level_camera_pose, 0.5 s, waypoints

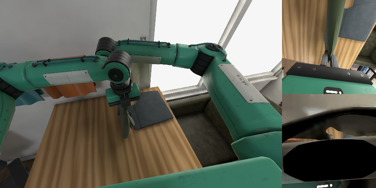R -142 376 465, -7 94 33, 94 -4 33, 11. L -63 377 269, 0 100 0, 95 0 32, 8. Base. Head -9 46. Camera 1446, 0 72 69, 100 0 0
R464594366493594533594496533011 L484594317500600500595500532008 B500500500 E500500

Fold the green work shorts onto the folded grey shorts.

R465594365493594533594496533006 L485594316500600500595500532004
